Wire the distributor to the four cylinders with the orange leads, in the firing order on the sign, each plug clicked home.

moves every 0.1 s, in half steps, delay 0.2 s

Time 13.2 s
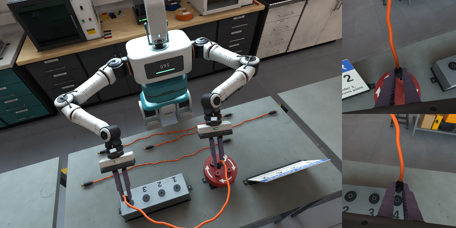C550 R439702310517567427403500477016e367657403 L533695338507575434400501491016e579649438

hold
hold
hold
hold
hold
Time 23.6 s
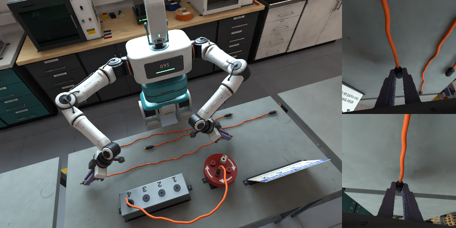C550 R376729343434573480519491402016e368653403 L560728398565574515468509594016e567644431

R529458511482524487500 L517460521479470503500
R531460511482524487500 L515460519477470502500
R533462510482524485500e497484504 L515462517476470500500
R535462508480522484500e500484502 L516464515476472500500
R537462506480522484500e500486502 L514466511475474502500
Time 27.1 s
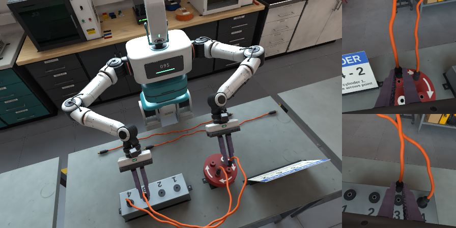C550 R457704314518571432403500475016e379656396 L545696342515569429402498478016e585640445

hold
hold
L500500500
hold
hold
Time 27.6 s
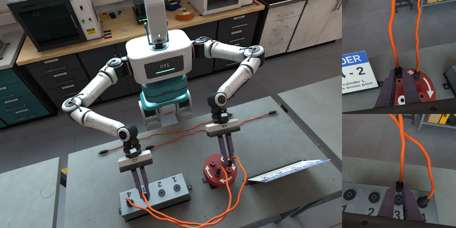C550 R457704314518571432403500475016e379656396 L545696342515569429402499478016e585640445

R497504506 L502504500
R492508509500500498500 L504510501
R490510510 L504510501
R492510511500500498500 L504510499
R494514509500500498500 L504514501
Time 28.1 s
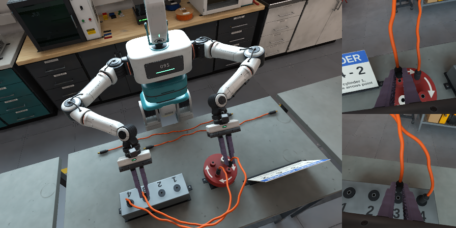C550 R455705315518571432403501475016e378656397 L546698342515569429402499478016e585641445

R495518507 L502518500500500502500
R497518506 L500518500
R500514502 L502514500
R500512500 L502512500
R500512500 L500512500
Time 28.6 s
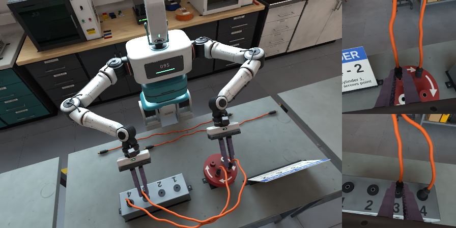C550 R454710317519571432403502474016e375659398 L546702342514569429402498478016e586643445

R498516500502500500500 L500516500502500500500
R498520502 L500520502504500501500
R498524502504500501500 L502524502506500499500
R498532502508500503500 L502532502508500499500
R495544503511502506500e514502492 L501546504510498502500
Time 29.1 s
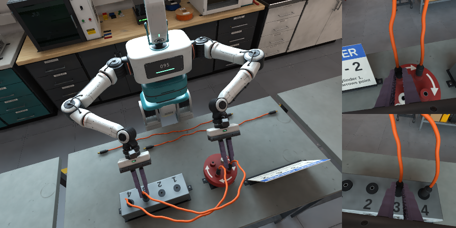C550 R454712317520571432403502474016e375660398 L546705342514569429402498478016e586645445

R493552505511502506500e514502492 L503554505512498502500
R493564507513502504500 L503566507516500501500
R491572507517500505500 L503574509518500501500
R491570505519500507500 L503578507520498501500
R491574503 L503574505
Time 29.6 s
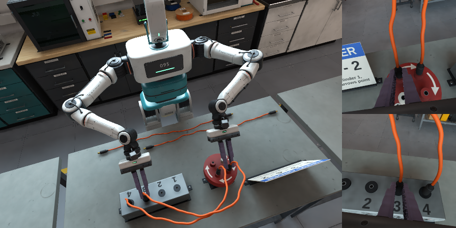C550 R454715317519571432403502475016e376660398 L546707342514570430402498479016e585646444

R491574507 L503574507
R490570509517502507500 L503572509518500503500
R493556507513502506500 L503556507514500502500e498506498
R495538503511500506500 L501538504512500502500e496496497
R498520502508500503500 L502520502508500501500
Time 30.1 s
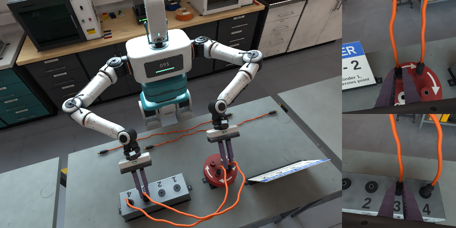C550 R454715317520571432403502475016e376661398 L546707342514569429402498479016e586647444

R498504500504500501500 L500504500504500501500
R500496500502500500500 L500498500502500500500
R500492500500500500500 L500492498500500500500
hold
R500490500
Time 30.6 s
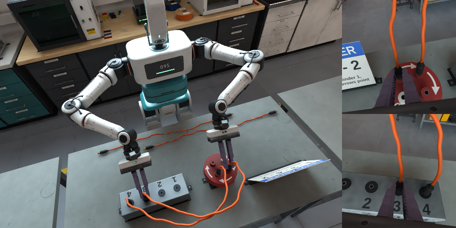C550 R454715317520571432403502474016e375660398 L546707342514569429402498479016e586646445

hold
hold
R500496500498500500514 L500496500500500500514
R500498500 L500500500
hold
R500502502500500500500
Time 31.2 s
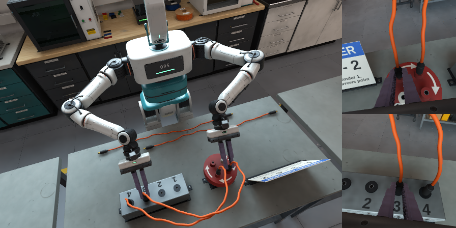C550 R454715317520571433403503474016e375660398 L546707342514570429402498479016e586645445

hold
R498506502
R497500504 L501500504
R499496508 L501496508
R495486515 L497486516
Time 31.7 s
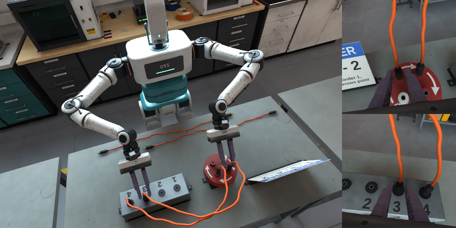C550 R454714317520571433403503474030e375660398 L546707342514569429402498479030e586645445

R492476523 L494476525
R492462535500496502500 L493462539
R494456546497490506500 L497454554502502498500
R503458551493476515500 L519452568502512490500e537470557
R519464554492462525500 L542458578503524484500e552474586
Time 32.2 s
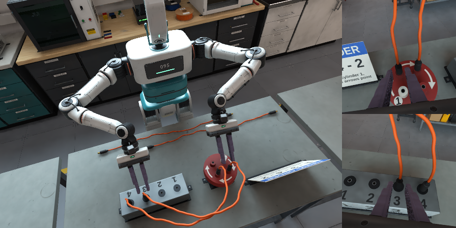C550 R453709322520571433404502473030e371658400 L545701348514569429402498479030e588643448

R529472554491458531500 L559468583506530479500
R531478554490460533514 L569476585509532473514
R529484554492462535500e516472491 L573482583511532471500
R527486553494466535500 L575488582513530470500
R527490555494468537500 L578494580514530466500
